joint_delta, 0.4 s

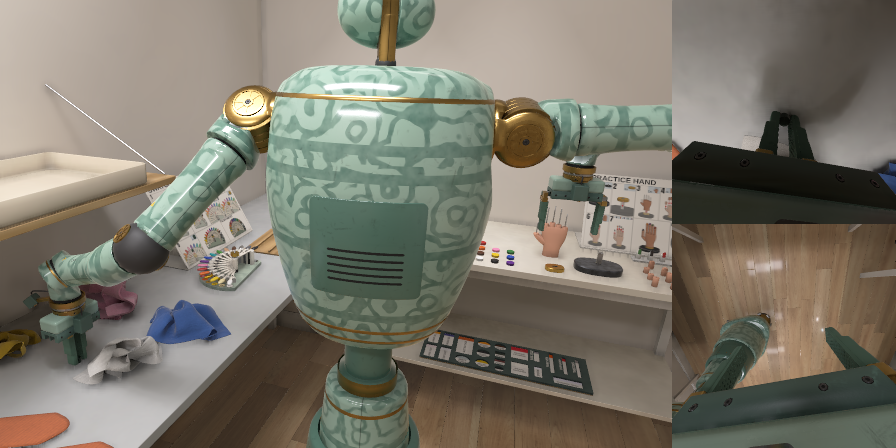R joints 13 95 -23 121 115 -91 57, 319 -439 292, 0 0 -100, 0 -100 0, 110. L joints -40 25 56 70 76 -82 38, -42 650 15, 1 2 -100, 98 -18 1, 14. Torso joints 446. Base. Camera -836 -65 654, 93 16 -32, 17 -98 2

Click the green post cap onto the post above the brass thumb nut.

R500498502499500497501500 L475504499589522443592493 B500500500
